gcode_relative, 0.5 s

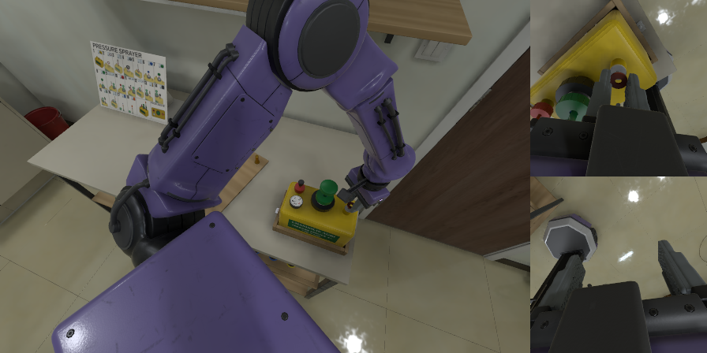R 416 -569 465, 0 0 -100, 0 -100 0, 94. L 470 94 195, -1 1 -100, -35 -94 0, 21. Base. Head 48 56. Camera 98 53 748, 37 42 -83, 74 -67 0

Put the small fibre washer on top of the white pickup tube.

T2 G91 G1 X-0.6 Y0.4 Z-11.4 A0.0 B0.0 C0.0 S18.4
